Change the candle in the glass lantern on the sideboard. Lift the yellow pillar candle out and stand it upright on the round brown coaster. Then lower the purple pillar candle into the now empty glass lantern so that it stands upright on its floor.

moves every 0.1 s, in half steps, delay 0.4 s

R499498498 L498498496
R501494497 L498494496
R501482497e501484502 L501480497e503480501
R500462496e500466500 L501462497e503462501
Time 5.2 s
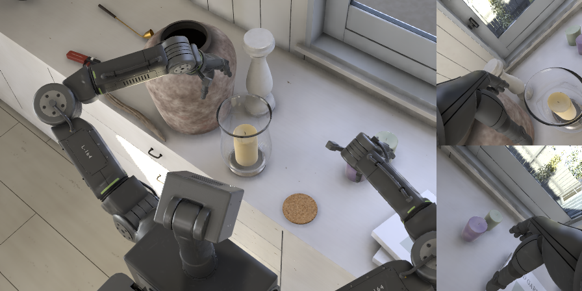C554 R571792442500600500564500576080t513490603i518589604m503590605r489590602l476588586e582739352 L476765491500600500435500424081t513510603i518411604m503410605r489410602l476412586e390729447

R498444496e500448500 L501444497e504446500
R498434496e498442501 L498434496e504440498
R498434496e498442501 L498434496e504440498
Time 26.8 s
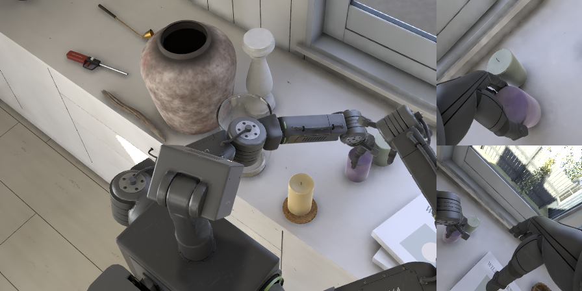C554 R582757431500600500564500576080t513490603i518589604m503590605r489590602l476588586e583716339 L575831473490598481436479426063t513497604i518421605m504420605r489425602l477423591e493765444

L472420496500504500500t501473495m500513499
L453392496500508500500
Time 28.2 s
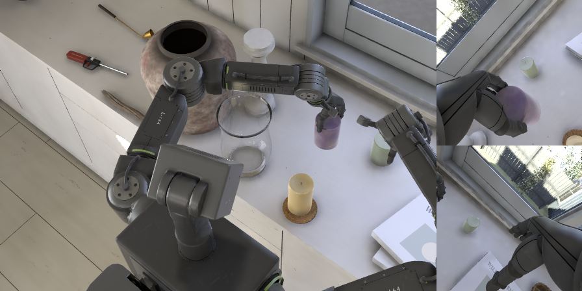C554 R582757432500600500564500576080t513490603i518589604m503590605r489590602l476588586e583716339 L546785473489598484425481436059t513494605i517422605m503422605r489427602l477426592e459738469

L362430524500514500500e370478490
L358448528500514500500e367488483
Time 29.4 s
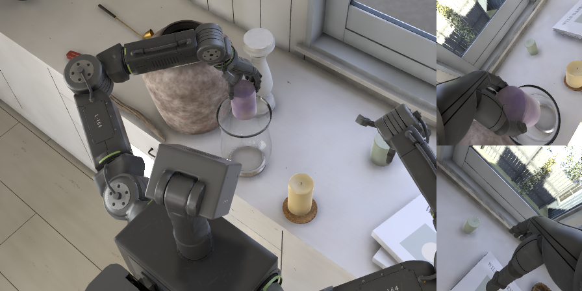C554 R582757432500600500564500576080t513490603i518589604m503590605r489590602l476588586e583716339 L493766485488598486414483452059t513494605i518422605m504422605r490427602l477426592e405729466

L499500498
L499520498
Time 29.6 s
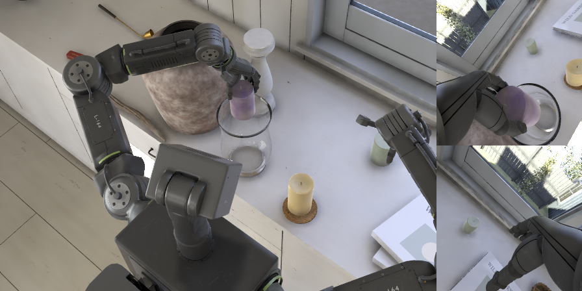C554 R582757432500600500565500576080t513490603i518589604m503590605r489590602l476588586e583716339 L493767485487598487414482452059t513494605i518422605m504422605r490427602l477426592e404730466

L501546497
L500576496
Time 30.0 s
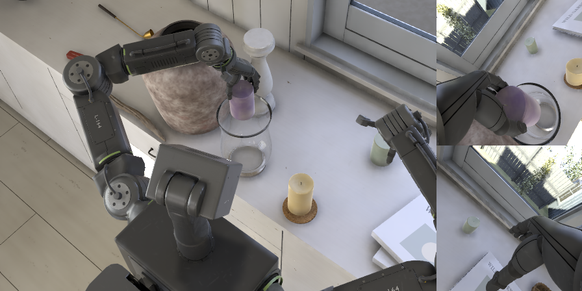C554 R582757432500600500564500576080t513490603i518589604m503590605r489590602l476588586e583716339 L492767485487598487414482452059t513494605i518422605m504422605r490427602l477426592e405729466

L498618496e505528507
L498616496
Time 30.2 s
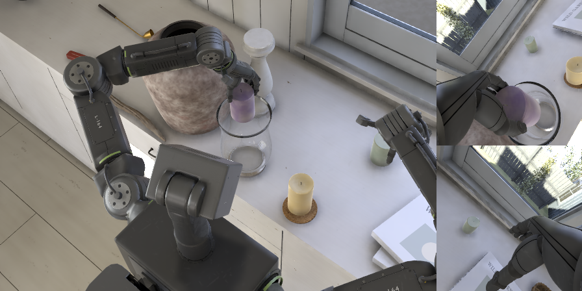C554 R582757432500600500564500576080t513490603i518589604m503590605r489590602l476588586e583716339 L493771485487598487414482452059t513494605i518422605m504422605r490427602l477426592e404730466

L498610496
L500604496
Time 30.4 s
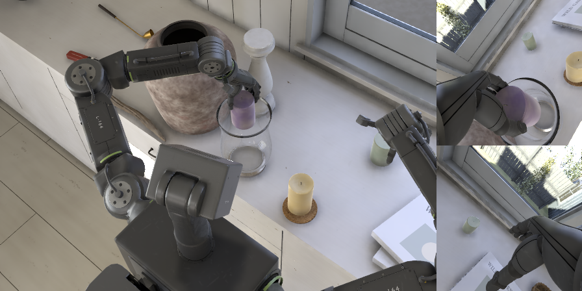C554 R582757432500600500564500576080t513490603i518589604m503590605r489590602l476588586e583716339 L493779485487598487414482452059t513494605i518422605m504422605r490427602l477426592e404733466

L498596496
L501588497
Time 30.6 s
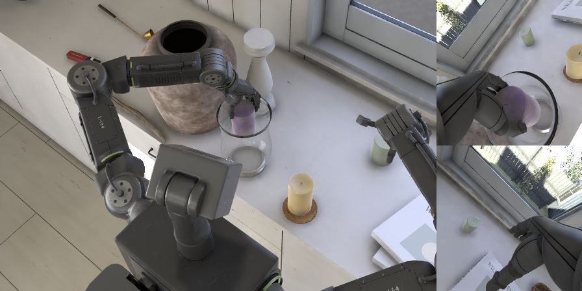C554 R582757432500600500564500576080t513490603i518589604m503590605r489590602l476588586e583716339 L493789485487598487414482452059t513494605i518422605m504422605r490427602l477426592e404735467

L502580499
L503570501
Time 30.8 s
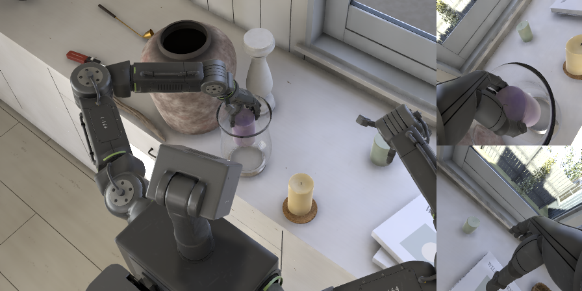C554 R582757432500600500564500576080t513490603i518589604m503590605r489590602l476588586e583716339 L493798485487598486414482452059t513494605i518422605m504422605r490427602l477426592e405738467

L505560502
L505552502e528512510
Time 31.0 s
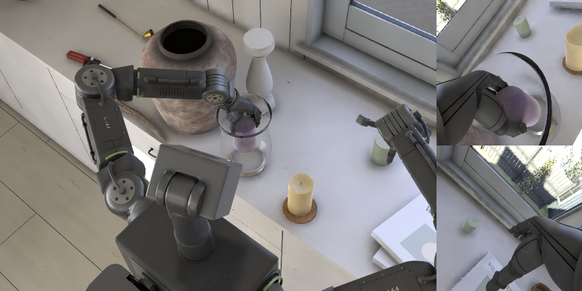C554 R582757432500600500564500576080t513490603i518589604m503590605r489590602l476588586e583716339 L493806485487598486414482452059t513494605i518422605m504422605r490427602l477426592e405740468

L505544502
L503536501t502471495r500504500
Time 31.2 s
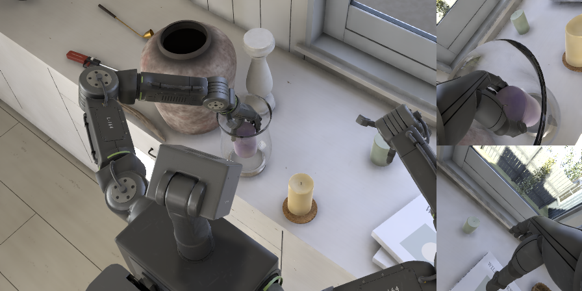C554 R582757432500600500564500576080t513490603i518589604m503590605r489590602l476588586e583716339 L493812485487598486414482452059t513494605i518422605m504422605r490427602l477426592e407742469

L502528499
L499516498
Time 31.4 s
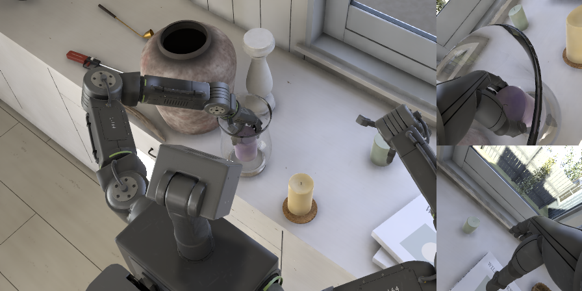C554 R582757432500600500564500576080t513490603i518589604m503590605r489590602l476588586e583716339 L493817485487598486414482452059t513494605i518422605m504422605r490427602l477426592e408744469

hold
hold
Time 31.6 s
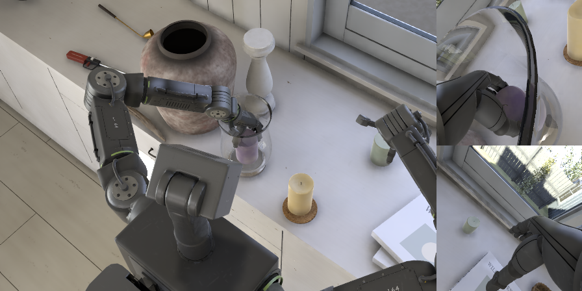C554 R582757432500600500564500576080t513490603i518589604m503590605r489590602l476588586e583716339 L494821486487598486414482452059t513494605i518422605m504422605r490427602l477426592e410745470

hold
L499500498t500485499i499509501m500506500r500502500
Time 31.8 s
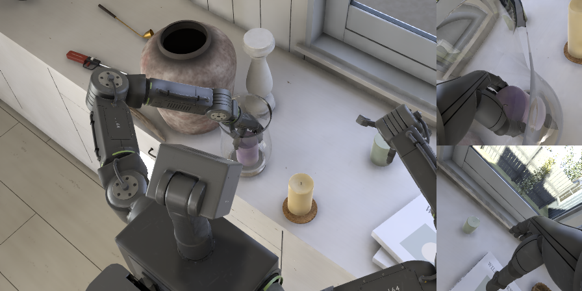C554 R582757432500600500564500576080t513490603i518589604m503590605r489590602l476588586e583716339 L494823486487598487414482452059t513494605i518422605m504422605r489427602l477426592e411746470

Lt500501500i500501500m500501500r500501500
Li500499500m500499500r500499500l500499500
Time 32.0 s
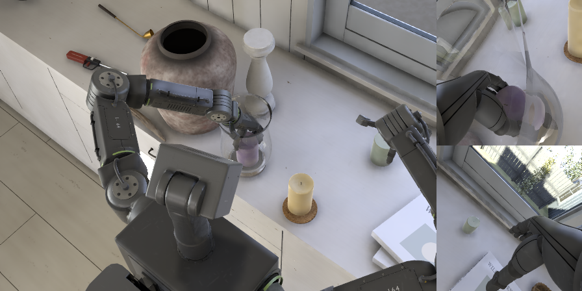C554 R582757432500600500564500576080t513490603i518589604m503590605r489590602l476588586e583716339 L494824486487598487414482452059t514494605i518422605m504422605r489427602l477426592e411746471

Lt500501500i500499500m500499500r500498500l500498499
Lt499500500i500498500m500498500r500497500l500497499
Lt500501500i500498500m500498500r500497500l500496499
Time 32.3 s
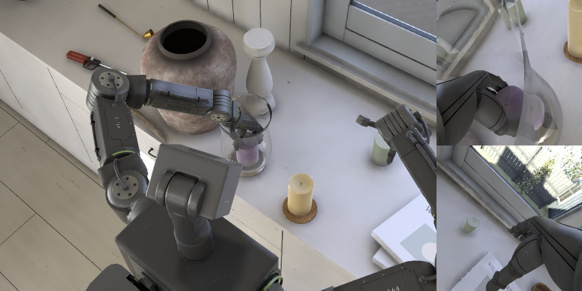C554 R582757432500600500565500576080t513490603i518589604m503590605r489590602l476588586e583716339 L494824486487598487414482452060t514494605i517422606m504421605r489427602l477426592e411746471

Lt499509500i500494500m500493500r500492500l500493497
Lt499509500m500494500l500493497
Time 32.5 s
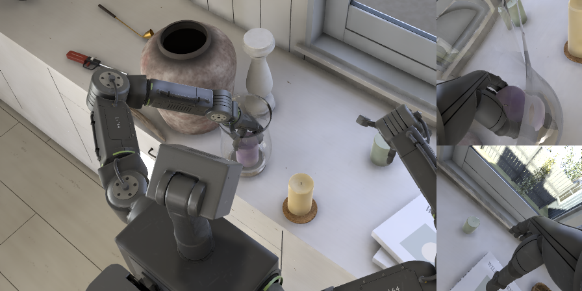C554 R582757432500600500564500576080t513490603i518589604m503590605r489590602l476588586e583716339 L494824486487598487414482452064t514497604i518421605m503420605r489426602l477426592e411746471

Lt499505500i500499500m500498500
Li500503500m500502500
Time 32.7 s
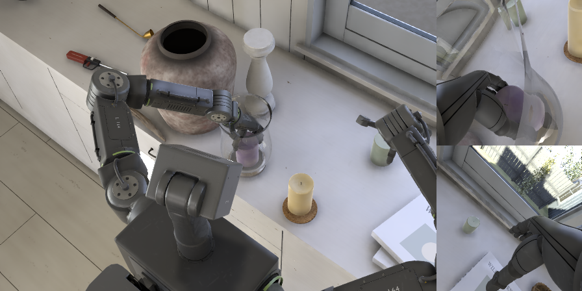C554 R582757432500600500564500576080t513490603i518589604m503590605r489590602l476588586e584716339 L494824486487598487414482452066t514498604i518419605m503419605r489425602l477425592e411746471

Lt500498500i500502500m500504500
Li500497499
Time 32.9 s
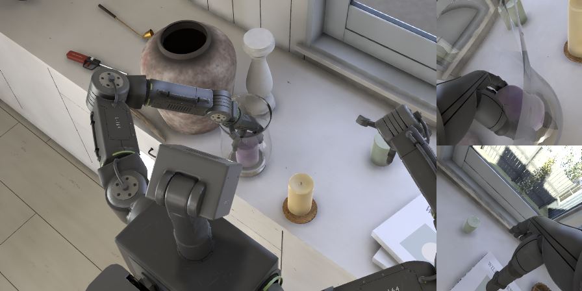C554 R582757432500600500564500576080t513490603i518589604m503590605r489590602l476588586e583716339 L494824486487598487414482452072t514500605i518416605m503417606r489421602l477423591e411746471

Li500495498
Li500495497
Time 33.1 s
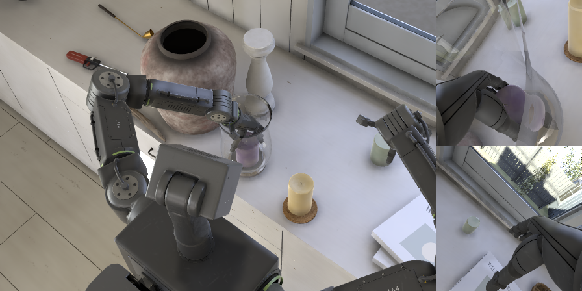C554 R582757432500600500564500576080t513490603i518589604m503590605r489590602l476588586e583716339 L494824486487598487414482452080t513506604i518414605m503413605r489417602l477419589e411746471

L498490496i500498499
L499476498
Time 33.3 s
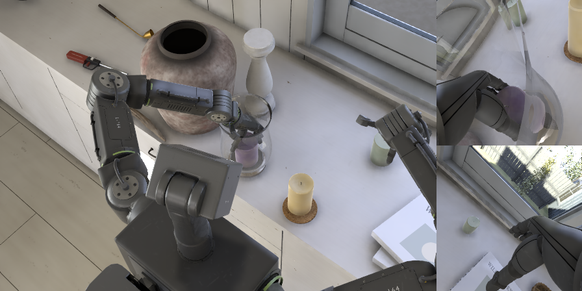C554 R582757432500600500564500576080t513490603i518589604m503590605r489590602l476588586e583716339 L494824486487598487414482452076t513505605i518419607m503416605r489417602l477418589e411746471

L498460496i500498499
L495446493i500497498
L494436492i501496498
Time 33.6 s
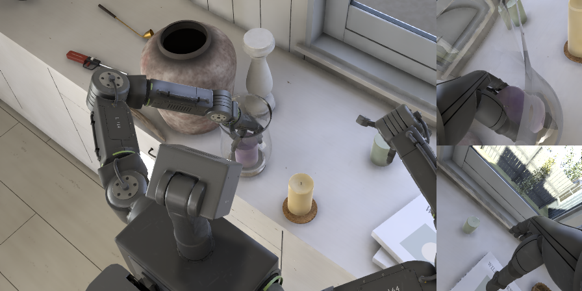C554 R582757432500600500564500576080t513490603i518589604m503590605r489590602l476588586e583716339 L494824486487598487414482452075t513504605i517417606m503417605r489417602l477418589e411746471

L492428492i500497498
L494420492
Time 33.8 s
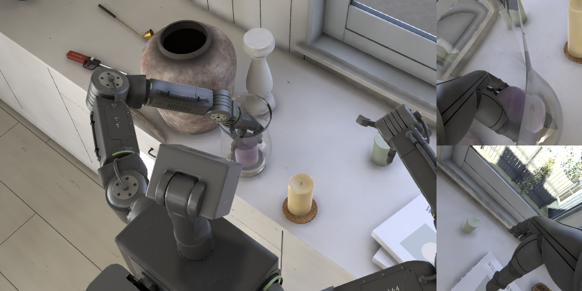C554 R582757432500600500564500576080t513490603i518589604m503590605r489590602l476588586e583716339 L494823486487598487414482452075t513504605i517418606m503417605r489417602l477418589e411746470

L496412495
L498402496i500497499e488468492
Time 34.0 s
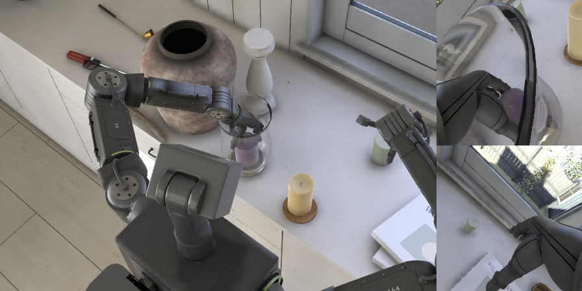C554 R582757432500600500564500576080t513490603i518589604m503590605r489590602l476588586e583716339 L494820486487598487414482452074t513504605i517418606m503417605r489417602l477418589e410745470

L498390496e490464491
L491378495e486462488
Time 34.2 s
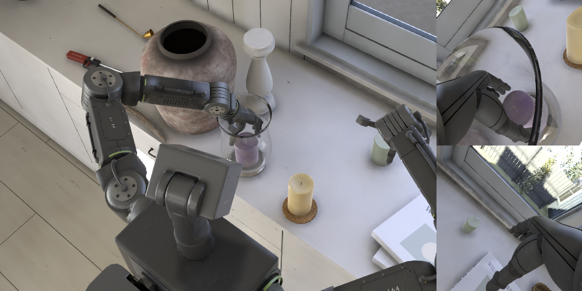C554 R582757432500600500564500576080t513490603i518589604m503590605r489590602l476588586e583716339 L493814485487598487414482452074t513504605i518418606m503417605r489417602l477418589e408743469

L482368493
L463370490
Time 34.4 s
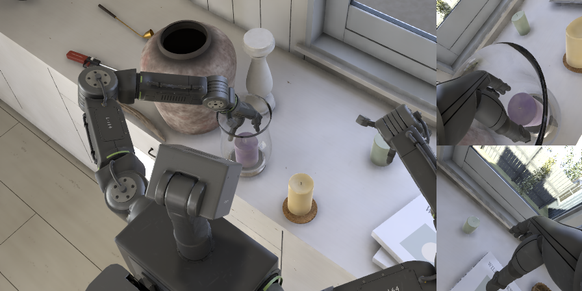C554 R582757432500600500564500576080t513490603i518589604m503590605r489590602l476588586e583716339 L493808485487598487414482452074t513504605i517419606m503417605r489417602l477418589e406742468

L442382486
L428408485
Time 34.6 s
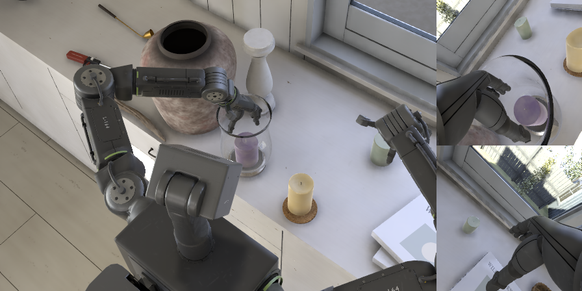C554 R582757432500600500564500576080t513490603i518589604m503590605r489590602l476588586e583716339 L493800485487598487414482452074t513504605i517419607m503417605r489417602l477418589e405739468

L427436485
L443464487
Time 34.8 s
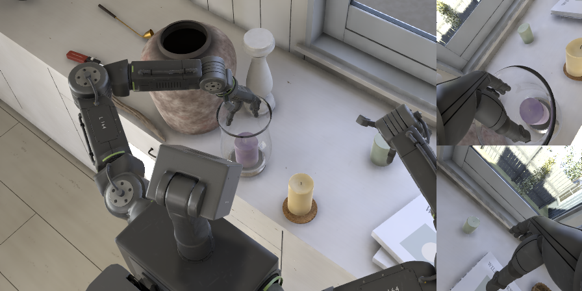C554 R582757432500600500564500576080t513490603i518589604m503590605r489590602l476588586e583716339 L492790485487598487414482452074t513504605i517419607m503417605r489417602l477418589e403736467

L465482493
hold
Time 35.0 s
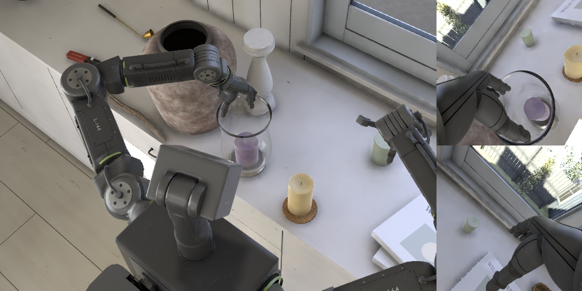C554 R582757432500600500564500576080t513490603i518589604m503590605r489590602l476588586e583716339 L488780484487598487414482452074t513504605i517419607m503417605r489417602l477418589e400735465

L495498498
hold
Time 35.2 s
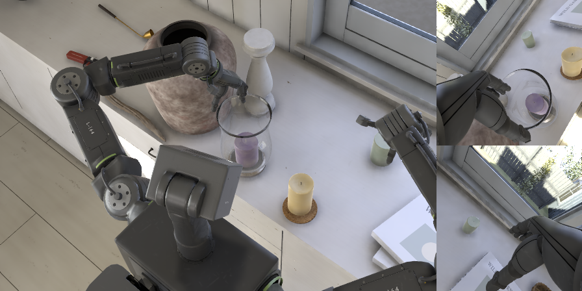C554 R582757432500600500564500576080t513490603i518589604m503590605r489590602l476588586e583716339 L482774483487598487414483452074t513504605i517419607m503417605r489417602l477418589e395736462

hold
hold
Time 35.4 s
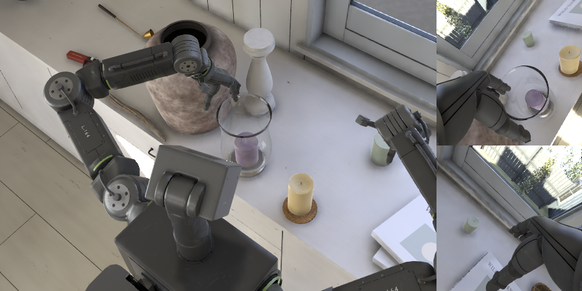C554 R582757432500600500564500576080t513490603i518589604m503590605r489590602l476588586e583716339 L479772482487598487414483452074t513504605i517419607m503417605r489417602l477418589e392737460

hold
hold
